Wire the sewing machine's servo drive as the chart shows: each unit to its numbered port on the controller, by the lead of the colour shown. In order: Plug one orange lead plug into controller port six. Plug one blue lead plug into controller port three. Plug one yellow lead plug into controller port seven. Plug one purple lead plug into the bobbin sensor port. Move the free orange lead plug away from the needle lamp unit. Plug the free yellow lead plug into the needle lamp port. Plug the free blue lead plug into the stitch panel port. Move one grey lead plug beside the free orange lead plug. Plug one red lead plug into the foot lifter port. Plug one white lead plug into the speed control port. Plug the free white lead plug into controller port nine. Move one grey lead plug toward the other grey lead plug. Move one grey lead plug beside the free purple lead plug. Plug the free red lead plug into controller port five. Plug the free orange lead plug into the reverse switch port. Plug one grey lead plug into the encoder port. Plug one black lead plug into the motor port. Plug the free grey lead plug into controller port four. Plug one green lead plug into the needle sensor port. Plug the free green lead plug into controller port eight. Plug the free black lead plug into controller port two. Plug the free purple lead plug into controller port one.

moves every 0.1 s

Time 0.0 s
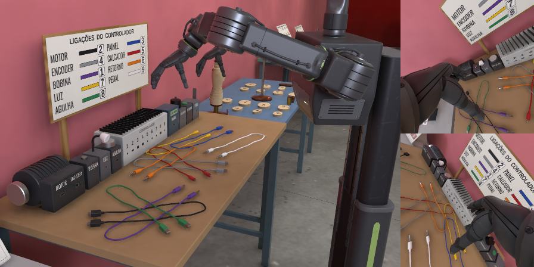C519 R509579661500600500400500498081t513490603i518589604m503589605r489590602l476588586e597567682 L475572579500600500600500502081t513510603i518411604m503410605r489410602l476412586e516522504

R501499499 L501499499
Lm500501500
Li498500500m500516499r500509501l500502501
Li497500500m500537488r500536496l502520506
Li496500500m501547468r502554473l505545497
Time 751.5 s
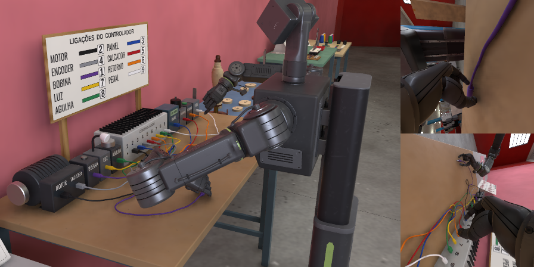C519 R506618666445582517470500405014t512521604i513558605m506536562r492534555l482533550e607581665 L502658563533570563411501545019t511483604i513439605m506464562r491466555l482467549e470608477

hold
Lt501495500i500504500
Lt501495500i500504500
Lt501495500i500504500
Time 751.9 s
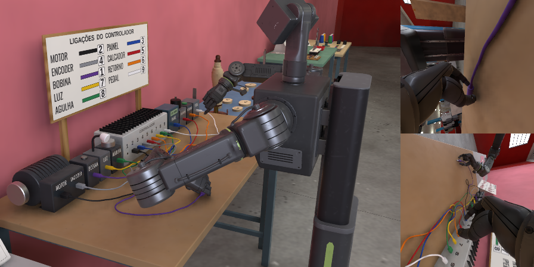C519 R506618666445582517470500405014t512521604i513558605m506536562r492534555l482533550e607581665 L502658563533570563411502545012t511478604i513443605m506464562r491466556l482467550e470608477

Lt501495500i500505500
Lt501495500i500505500
Lt502495500i501505500
Lt501495500i501506500
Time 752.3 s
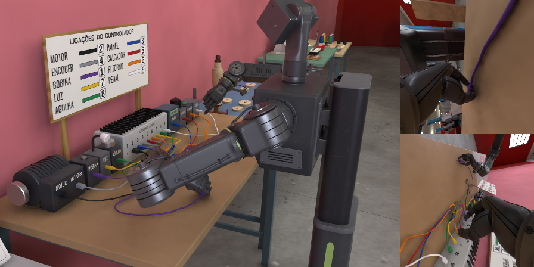C519 R506618666445582517470500405014t512521604i513558605m506536562r492534555l482533550e607581665 L502658563533570563411502545005t512473605i513447606m506464562r491466556l482467550e470608477

L500500499t501495500i501507500
Lt501499499i501504499
L500500499t501493498i501509497r500500499l500500499
Lt502488495i503514494m500500498r500500497l500500498
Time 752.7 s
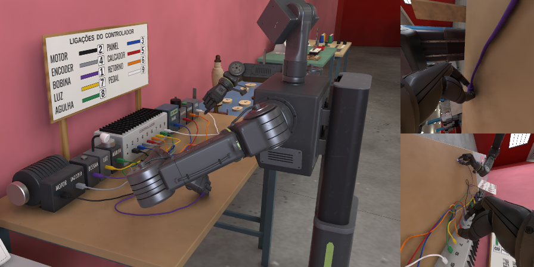C519 R506618666445582517470500405014t512521604i513558605m506536562r492534555l482533550e607581665 L502658563533570563411502545003t512472605i513449606m506464562r491466555l482467550e470608477

Lt502484494i503516493m500500497
Li503515494l501500498
Lm500500497r500500498l501499498
Lt502486495i502514495r500500498
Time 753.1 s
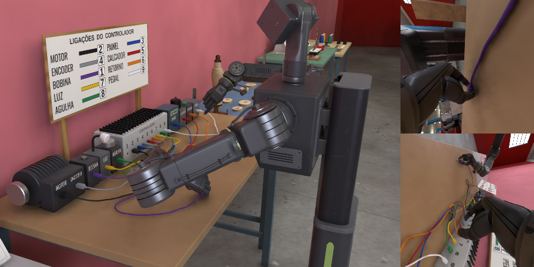C519 R506618666445582517470500405014t512521604i513558605m506536562r492534555l482533550e607581665 L502658563533570563411502545001t512470604i514450605m506464559r491466552l482467547e470608477

Lt502485495i502515495m500500497r500500498l500500498
Lr500500498l500500498
L501497499t501490497i501511497m500500497r500500498
L501494499t502488496i502513495r500499498l500499498
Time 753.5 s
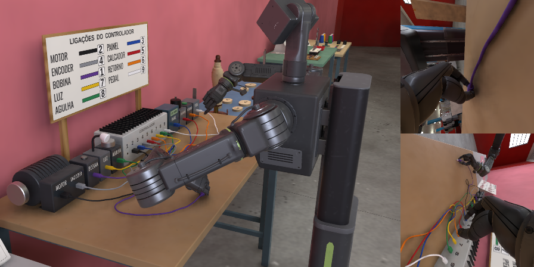C519 R506618666445582517470500405014t512521604i513558605m506536562r492534555l482533550e607581665 L502658563533571563411502545002t512471604i513449606m506463556r492466550l482466545e470608477

L501489501500497501500t502489497i502511496m500500498r500499498
L502486503500494500500t501493498i501507498m500499498
L502487507500489500500m500499499r500499499
L503489509500486500500m500499500
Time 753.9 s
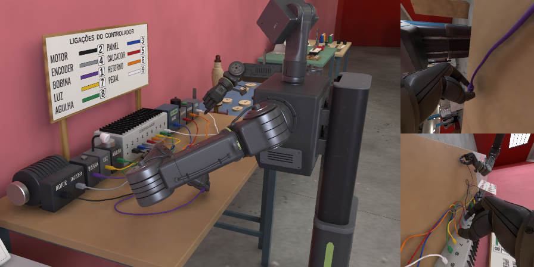C519 R506618666445582517470500405014t512521604i513558605m506536562r492534555l482533550e607581665 L502654564529571564408501540003t512471604i513449606m506463553r492465548l482466544e470607475

L503492510500486500500m500500501
L504494508501488500500
L502496504501492500500
hold
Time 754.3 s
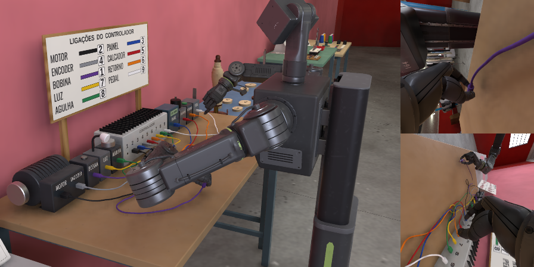C519 R506618666445582517470500405014t512521604i513558605m506536562r492534555l482533550e607581665 L503652568520571568404501527003t512471604i513449606m506463554r492465548l482466543e470607474

hold
hold
L501500499
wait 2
L501501500
hold
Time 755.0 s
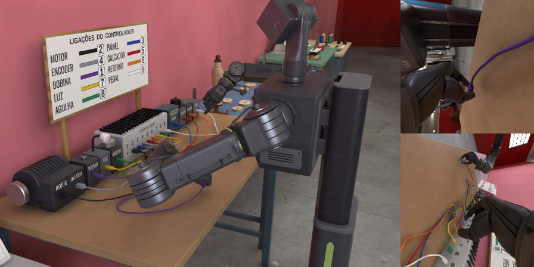C519 R506618666445582517470500405014t512521604i513558605m506536562r492534555l482533550e607581665 L503652568519571568403501525003t512471604i513449606m506463554r492465548l482466543e471607473

hold
hold
L499499502500496500500t501491497i502510497r500500501l500500501
L497497507500492500500t501490497i502511496r500499500l500499500
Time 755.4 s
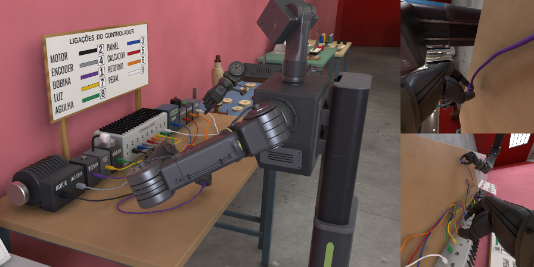C519 R506618666445582517470500405014t512521604i513558605m506536562r492534555l482533550e607581665 L503652569517571569403501523002t512471604i513449606m506463554r492465548l482466544e471607474

L494496514500486500500m500500499
L491494520500482500500t501490497r500499499e497495504
L490494524500478500500t501489497r500500499l500500499
L489493526500476500500t501487496i502513496
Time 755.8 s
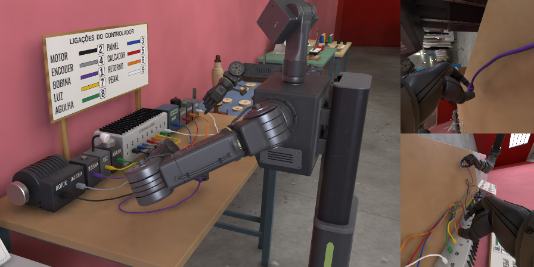C519 R506618666445582517470500405014t512521604i513558605m506536562r492534555l482533550e607581665 L499651575503571570400501503002t512471605i513450605m506463553r492464548l481465543e470606475

L489493526500476500500t501484495i502515495
L489493526500476500500t502482493i503517493
L489493526501476500500t502481492i503519492
L489493527501476500500t503479491i504521490
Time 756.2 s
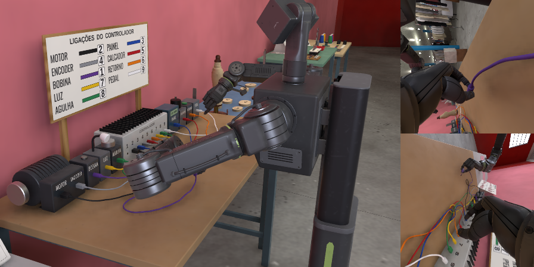C519 R506618666445582517470500405014t512521604i513558605m506536562r492534555l482533550e607581665 L495649583486572568402501479001t511470604i514450606m506463553r492464547l481465543e468604478

L489492527501476500500t504478491i503522490e492489519
L488492527501476500500
L485492527501475500500
L480493527501475500500
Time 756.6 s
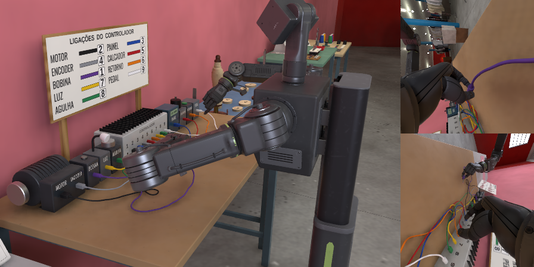C519 R506618666445582517470500405014t512521604i513558605m506536562r492534555l482533550e607581665 L489647593467572561413501451001t511470604i514450605m506463553r492464547l481465543e466603485

L473494526501475501500
L468494526501475501500
L465494525501475501500
L464494525501475501500
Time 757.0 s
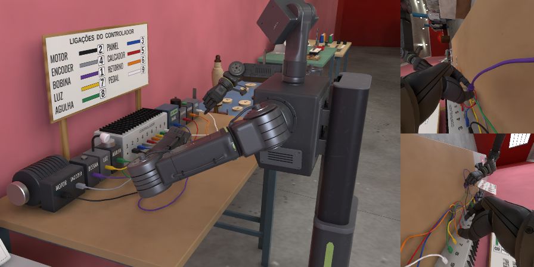C519 R506618666445582517470500405014t512521604i513558605m506536562r492534555l482533550e607581665 L480645601453571552427501432001t511470604i514450605m506463553r492464547l481465543e468610491

L464495525501475501500
L464496525501475501500
L462498525500478500500
L459499525500481501500t505477490
